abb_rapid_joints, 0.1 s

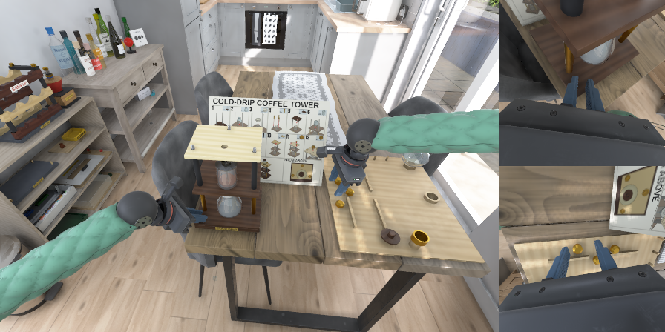R joints 106 64 -123 123 78 -62 -30, 653 -327 104, 16 7 -99, 99 0 16, 48. L joints 27 49 -48 130 48 -58 7, 616 95 51, 40 -58 -71, -82 -57 0, 16. Torso joints 645. Base. Camera 145 -9 652, 75 -7 -66, -9 -100 0
T_ROB_R: MoveAbsJ [105.5,64.1,-123.2,122.9,78.2,-62.1,-30.0], vmax, fine, tool0;
T_ROB_R: g_MoveTo 47.7;
T_ROB_L: MoveAbsJ [26.8,49.0,-47.5,129.7,48.5,-58.2,7.3], vmax, fine, tool0;
T_ROB_L: g_MoveTo 15.9;
Set_torso [645.0];
Set_base [0.0,0.0,0.0];

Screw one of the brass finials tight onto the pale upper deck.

T_ROB_R: MoveAbsJ [105.0,62.8,-123.7,119.9,83.7,-66.5,-30.8], vmax, fine, tool0;
T_ROB_L: MoveAbsJ [26.7,48.9,-47.6,129.6,48.2,-58.1,7.3], vmax, fine, tool0;
Set_torso [646.4];
